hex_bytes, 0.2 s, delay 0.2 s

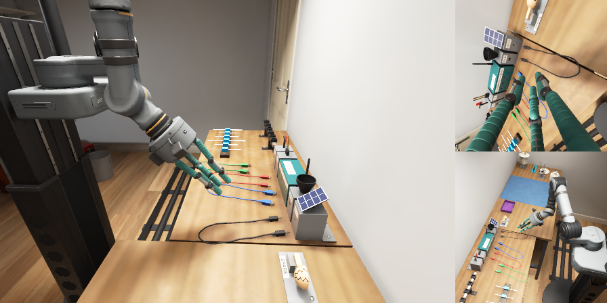R -22 319 481, 64 76 5, -32 33 -89, 28. Base. Camera 457, 0 42 91, 100 1 0

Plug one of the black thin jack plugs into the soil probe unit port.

80A8239CE8E49127DCC89800800800
